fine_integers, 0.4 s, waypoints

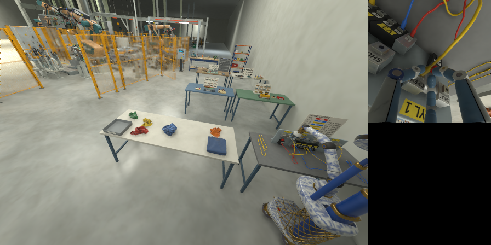R 674 111 208, 25 0 -97, -17 99 -4, 15, tips 0 -19 146, 10 9 144, -8 10 143. Base. Camera -909 1343 1305, 80 16 -58, 23 -97 5
67396,11108,20829,-2481,28795,-248,1481,0,-1912,14619,1043,949,14423,-836,996,14325,0,0,0

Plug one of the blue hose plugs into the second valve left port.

60632,9504,23737,-889,29327,-24,3410,0,-2568,14618,2167,1284,14648,-2130,1337,14598,1,7,0
